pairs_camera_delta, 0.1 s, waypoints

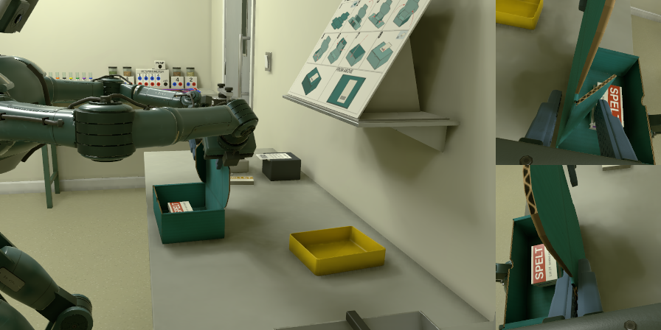R -63 -3 1112, -22 44 87, 96 -5 27, 2. L -120 -28 1271, 21 76 -61, -96 5 -27, 37. Base. Camera 464, 2 -97 -26

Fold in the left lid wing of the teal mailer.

R: position x=-1 y=+0 z=+1 rotation rx=+0.1 ry=-0.1 rz=+0.0 grip=-2 | L: position x=+6 y=+2 z=-8 rotation rx=-0.1 ry=-0.2 rz=-0.1 grip=-7 | base forward=+1 left=+0 turn_left=+0.0
